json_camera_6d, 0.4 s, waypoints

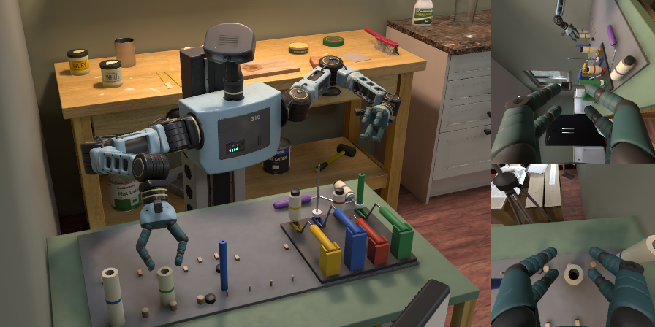R -183 221 1335, 18 96 -23, -97 13 -21, 45, tips 18 -30 131, 19 31 131, -19 31 131, -19 -31 131. L 390 -107 1864, -48 42 -77, 1 88 48, 34, tips 18 26 131, 19 -25 130, -19 -25 131, -19 25 131. Base. Camera 950, -1 -89 -46
{"right": {"position": [-0.183, 0.221, 1.335], "rotation": [0.170, -0.264, -0.949, -0.969, 0.130, -0.210], "gripper": 0.045, "thumb": [0.018, -0.030, 0.131], "index": [0.019, 0.031, 0.131], "middle": [-0.019, 0.031, 0.131], "ring": [-0.019, -0.031, 0.131]}, "left": {"position": [0.390, -0.107, 1.864], "rotation": [-0.878, -0.223, 0.424, 0.006, 0.880, 0.476], "gripper": 0.034, "thumb": [0.018, 0.026, 0.131], "index": [0.019, -0.025, 0.130], "middle": [-0.019, -0.025, 0.131], "ring": [-0.019, 0.025, 0.131]}, "base": [0.000, 0.000, 0.000]}

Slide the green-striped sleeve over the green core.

{"right": {"position": [-0.183, 0.243, 1.347], "rotation": [0.165, -0.261, -0.951, -0.971, 0.124, -0.203], "gripper": 0.045, "thumb": [0.018, -0.031, 0.131], "index": [0.019, 0.030, 0.131], "middle": [-0.019, 0.031, 0.131], "ring": [-0.019, -0.031, 0.131]}, "left": {"position": [0.390, -0.107, 1.864], "rotation": [-0.878, -0.224, 0.423, 0.005, 0.880, 0.476], "gripper": 0.035, "thumb": [0.018, 0.026, 0.131], "index": [0.019, -0.025, 0.130], "middle": [-0.019, -0.025, 0.131], "ring": [-0.019, 0.025, 0.131]}, "base": [0.000, 0.000, 0.000]}
